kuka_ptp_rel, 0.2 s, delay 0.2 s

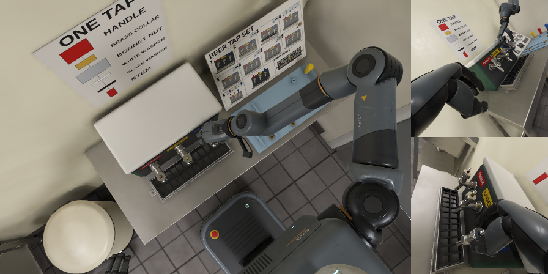R joints 81 67 -126 117 -5 -16 90, 458 -111 986, 2 -1 -100, 64 77 0, 32, tips 17 22 124, 26 71 124, 6 71 124, -13 40 67. L joints -40 41 9 92 -48 58 68, 330 371 976, 37 -39 -84, -60 59 -54, 22, tips 17 -27 123, 25 -66 124, 6 -66 125, -14 -66 121. Torso joints 843. Base. Camera 316 44 2107, 15 -12 -98, -64 -76 0

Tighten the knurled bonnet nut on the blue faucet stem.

R: PTP_REL {A1 0.32, A2 -5.11, A3 1.79, A4 -10.50, A5 -7.00, A6 20.37, A7 -9.44}
R: GRIP(31.1)
L: PTP_REL {A1 -0.13, A2 -0.03, A3 0.06, A4 0.14, A5 0.00, A6 -0.01, A7 -0.03}
L: GRIP(22.2)
